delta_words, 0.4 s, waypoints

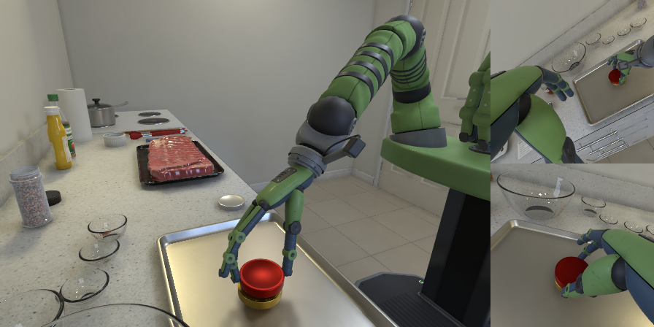R 66 289 354, 8 94 -33, -96 -2 -29, 74, tips 16 43 148, 26 142 130, 7 121 148. L 294 58 294, 0 100 0, 92 0 39, 118, tips 15 27 141, 23 -110 144, 6 -110 144. Camera 1243, 0 33 94, 100 -1 0

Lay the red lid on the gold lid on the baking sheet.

R down 7 near 1 tipaway 0 close 15t500505499i499500500m500493501 L right 0 tipaway 0
